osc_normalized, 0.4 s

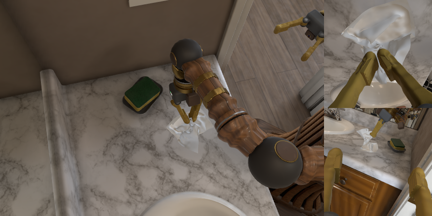R 351 -9 141, 45 89 -8, 89 -45 -1, 100. L 504 323 76, -27 23 -93, -66 -75 1, 2. Camera 422 655 841, 19 -38 -91, -86 -50 3

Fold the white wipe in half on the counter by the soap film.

[0.000, 0.000, 0.000, 0.000, 0.000, 0.000, -1.00, 0.089, -0.057, -0.196, 0.202, 0.243, 0.023, 0.90]
